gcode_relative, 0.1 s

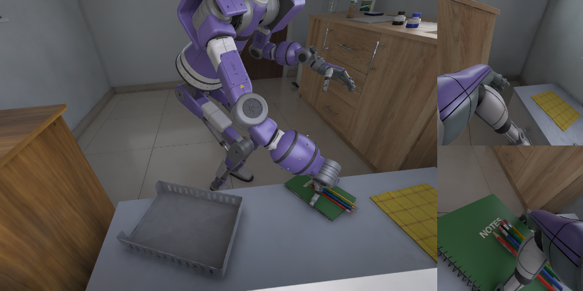R 527 -115 0, 2 -4 -100, 3 100 -4, 96, tips 17 -37 105, 18 132 104, 2 130 109, -13 129 106. L 418 261 273, 50 -58 -64, -79 -61 -6, 96, tips 15 12 123, 21 -106 124, 4 -106 125, -13 -107 122. Camera 617 -750 657, -55 59 -59, 76 65 -7

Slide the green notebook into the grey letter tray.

T1 G91 G1 X3.0 Y0.5 Z4.0 A0.3 B0.1 C-0.5 S96.0
